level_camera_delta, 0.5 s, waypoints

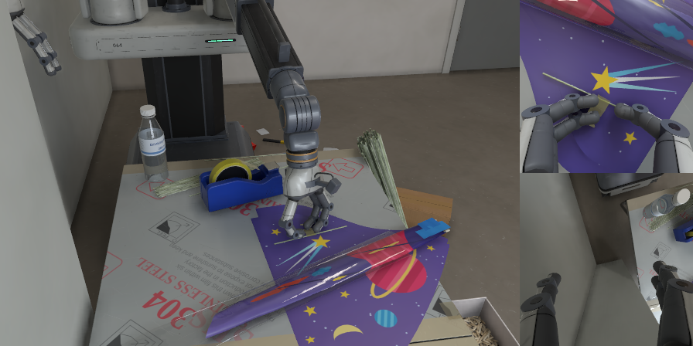R -448 302 831, 0 100 0, 100 0 -6, 126, tips 0 -75 146, 12 74 147, -12 74 147. L 92 622 738, 8 97 -25, -72 -11 -68, 18, tips 0 19 130, 12 -18 131, -12 -16 129. Camera 626, 0 54 84, 100 0 0

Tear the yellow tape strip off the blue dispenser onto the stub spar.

R500500500 L501500501500500500505t500500499i500500499m500489507
